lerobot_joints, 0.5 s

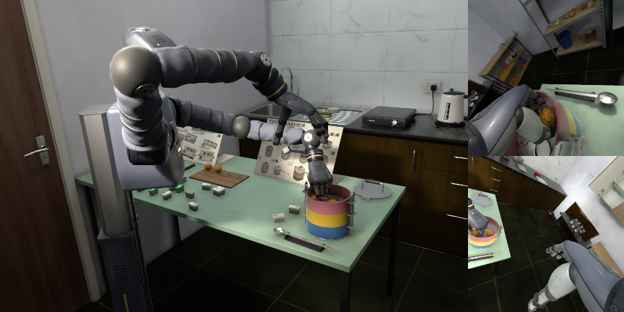R joints -6 130 26 121 105 -56 50, 463 -270 464, 0 0 -100, 100 0 0, 96, tips 15 -12 123, 21 106 124, 4 106 125, -13 107 122, -28 104 102. L joints 65 21 -71 66 95 -65 -54, 593 36 133, -1 0 -100, -4 100 0, 21, tips 15 -21 124, 15 -71 126, 7 -43 68, -10 -41 61, -22 -40 56. Torso joints 770. Base. Camera 246 -1203 764, 5 94 -33, 100 -7 -7
{"right_j1.pos": -6.1, "right_j2.pos": 130.2, "right_j3.pos": 25.7, "right_j4.pos": 121.1, "right_j5.pos": 104.7, "right_j6.pos": -55.7, "right_j7.pos": 50.2, "right_grip.pos": 100, "right_thumb_x.pos": 15.0, "right_thumb_y.pos": -12.0, "right_thumb_z.pos": 123.1, "right_index_x.pos": 21.1, "right_index_y.pos": 105.7, "right_index_z.pos": 124.2, "right_middle_x.pos": 4.0, "right_middle_y.pos": 106.3, "right_middle_z.pos": 125.3, "right_ring_x.pos": -12.5, "right_ring_y.pos": 106.7, "right_ring_z.pos": 121.6, "right_little_x.pos": -28.1, "right_little_y.pos": 104.4, "right_little_z.pos": 102.2, "left_j1.pos": 65.4, "left_j2.pos": 21.4, "left_j3.pos": -71.4, "left_j4.pos": 65.5, "left_j5.pos": 94.9, "left_j6.pos": -64.8, "left_j7.pos": -54.3, "left_grip.pos": 22, "left_thumb_x.pos": 14.8, "left_thumb_y.pos": -20.8, "left_thumb_z.pos": 124.1, "left_index_x.pos": 14.9, "left_index_y.pos": -71.0, "left_index_z.pos": 125.9, "left_middle_x.pos": 6.6, "left_middle_y.pos": -43.5, "left_middle_z.pos": 68.4, "left_ring_x.pos": -10.0, "left_ring_y.pos": -40.6, "left_ring_z.pos": 61.4, "left_little_x.pos": -21.7, "left_little_y.pos": -39.5, "left_little_z.pos": 55.5, "t1.pos": 769.8, "forward.pos": 0.0, "left.pos": 0.0, "turn_left.pos": 0.0}

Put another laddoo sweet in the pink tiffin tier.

{"right_j1.pos": -6.1, "right_j2.pos": 130.2, "right_j3.pos": 25.7, "right_j4.pos": 121.1, "right_j5.pos": 104.7, "right_j6.pos": -55.7, "right_j7.pos": 50.2, "right_grip.pos": 100, "right_thumb_x.pos": 14.9, "right_thumb_y.pos": -12.0, "right_thumb_z.pos": 123.1, "right_index_x.pos": 21.1, "right_index_y.pos": 105.6, "right_index_z.pos": 124.2, "right_middle_x.pos": 3.9, "right_middle_y.pos": 106.3, "right_middle_z.pos": 125.3, "right_ring_x.pos": -12.6, "right_ring_y.pos": 106.7, "right_ring_z.pos": 121.6, "right_little_x.pos": -28.2, "right_little_y.pos": 104.3, "right_little_z.pos": 102.2, "left_j1.pos": 65.4, "left_j2.pos": 21.4, "left_j3.pos": -71.4, "left_j4.pos": 65.5, "left_j5.pos": 94.9, "left_j6.pos": -64.7, "left_j7.pos": -54.3, "left_grip.pos": 24, "left_thumb_x.pos": 14.8, "left_thumb_y.pos": -19.8, "left_thumb_z.pos": 124.1, "left_index_x.pos": 14.8, "left_index_y.pos": -73.0, "left_index_z.pos": 125.8, "left_middle_x.pos": 6.5, "left_middle_y.pos": -43.5, "left_middle_z.pos": 68.9, "left_ring_x.pos": -10.1, "left_ring_y.pos": -40.3, "left_ring_z.pos": 62.0, "left_little_x.pos": -21.5, "left_little_y.pos": -39.5, "left_little_z.pos": 55.5, "t1.pos": 769.8, "forward.pos": 0.0, "left.pos": 0.0, "turn_left.pos": 0.0}
